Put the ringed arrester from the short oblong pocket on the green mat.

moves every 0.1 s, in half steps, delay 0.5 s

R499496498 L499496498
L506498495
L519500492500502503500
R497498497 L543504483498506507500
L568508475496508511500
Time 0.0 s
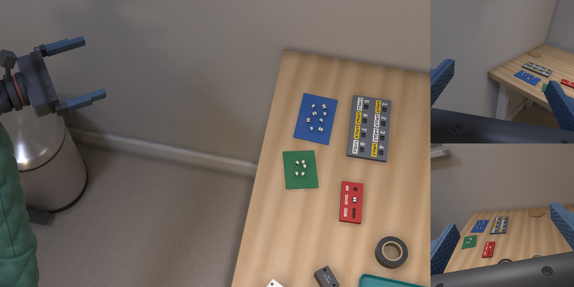C563 R590723300504507600600494497110e527782155 L437741419591507541540511409110e382841327

L590514467496510514500
L600518464496512517500
L605522460495514519500
L605524460495514519500
L606526462496514517500
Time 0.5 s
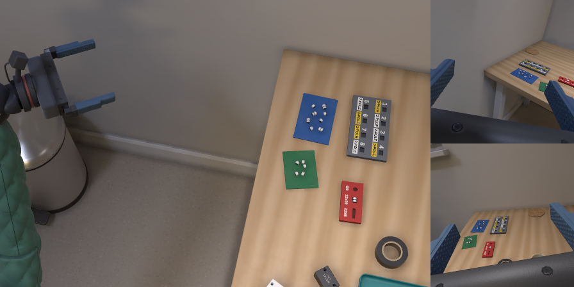C563 R590723300504507600600494497110e527782155 L446743416592512537536512407110e385841328

L606528462496514517500
L603528461494514518500
L601530463494512518500
L604532463494512518500e541484512
L603534461496514517500e540484514
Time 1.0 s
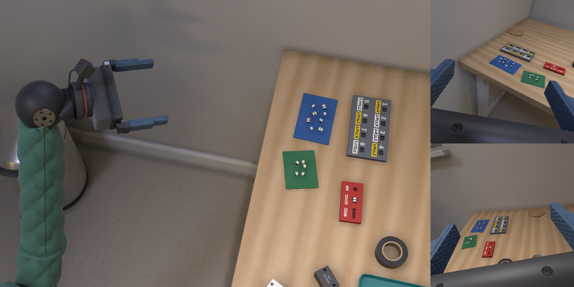C563 R590723300504507600600494497110e527782155 L473749407593528526523512404110e392838330

L601536463496514517500
L603538464494514518500
L600538464494512518500
L600540464496512517500
L598542465496514517500e549478506
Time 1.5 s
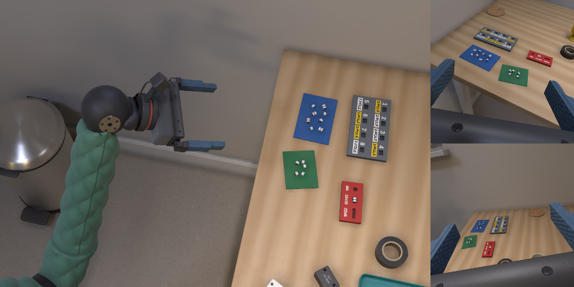C563 R590723300504507600600494497110e527782155 L501758398589543514510510401110e403835333

L597544466496514517500e549474509
L597548466494512518500e552474506
L595550468496512517500
L591552469496510514500
L588554471496508511500
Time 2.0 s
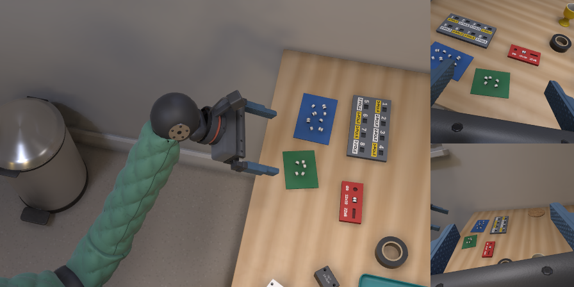C563 R590723300504507600600494497110e527782155 L527769389582557501498506400110e416830335

L579552473498506507500
L567550478498504504500
L550538485
L529524491500500500500
L515512496
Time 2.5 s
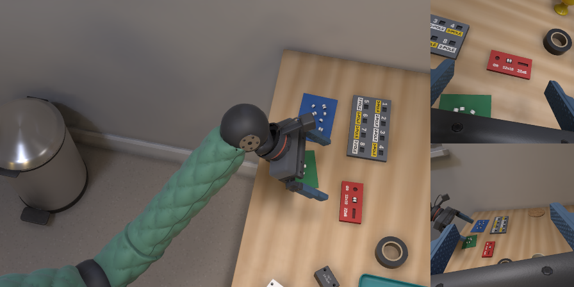C563 R590723300504507600600494497110e527782154 L553784381573568491487501401110e428824334

hold
hold
hold
hold
hold
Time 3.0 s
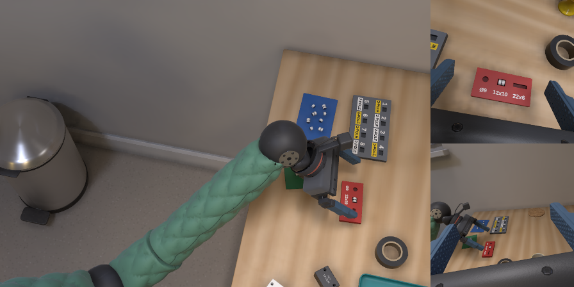C563 R590723300504507600600494497110e527782154 L565793377571569489485500401110e433823331

L496496501
hold
L496496501
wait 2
L502506499500500500460
L505516496500500500460e500498503
L508524494500500500460
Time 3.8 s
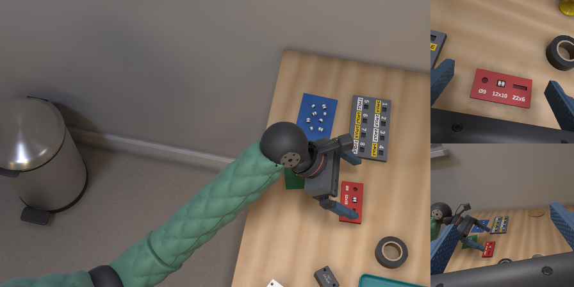C563 R590723300504507600600494497110e527782154 L564793377571569489485500401110e433823331

L508526494500500500460
L506524495500502500460
L505520496500502500460
L502514499500500500476
L499510498
L497504500
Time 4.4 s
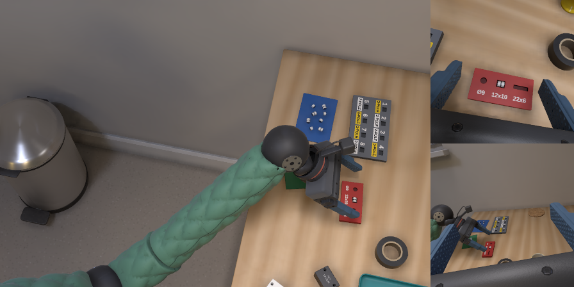C563 R590723300504507600600494497110e526781154 L566797376571570489485500401072e432823330

hold
hold
L497498500500500500480
hold
hold
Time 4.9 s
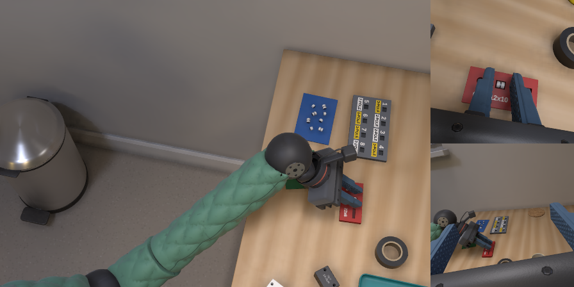C563 R590723300504507600600494497110e526781154 L567802376571570489485500401020e431824329

L498498501
hold
hold
L498488501
L496476501
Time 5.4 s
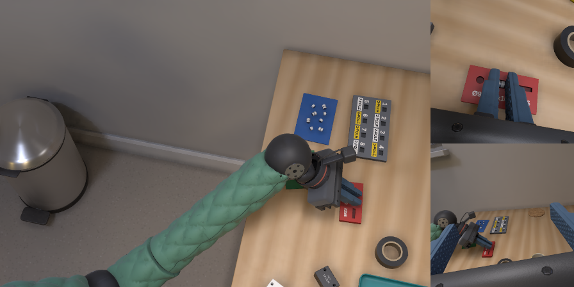C563 R590723300504507600600494497110e526781154 L567802376571570489485500401009e431824329

L482458510500498500500
L463450521500494500500
L434456539500484500500e480506519
L414476550500478503500
L414500550500478503500
L431516542500484503500
R498498501 L454526525500490500500
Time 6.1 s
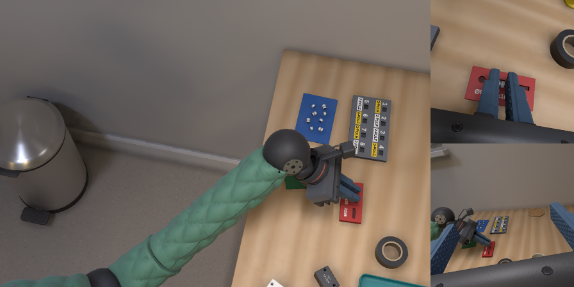C563 R590723300504507600600495497110e526781154 L564795378571570490487500401009e431824330

L476520515500496500500
L490512503
L496502501
hold
hold
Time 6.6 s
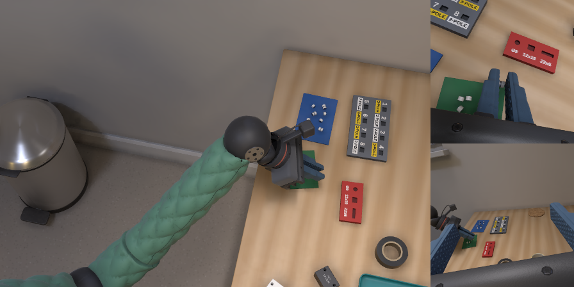C563 R590723300504507600600494497110e527782154 L545796388571571501502500400009e420829331

hold
hold
hold
L500496497
hold
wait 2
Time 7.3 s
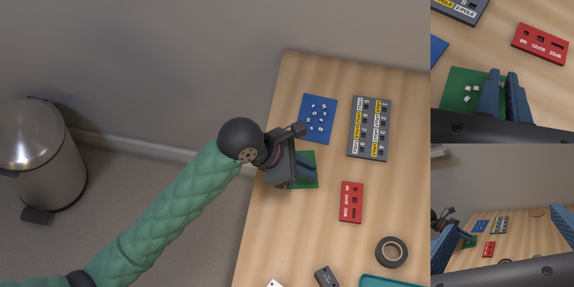C563 R590723300504507600600494497110e527782155 L544798389570571502502500400009e419830331

L498506501
L500514503
L500518503e493502501
L498516501e494502502
L497512500
L497508500
hold
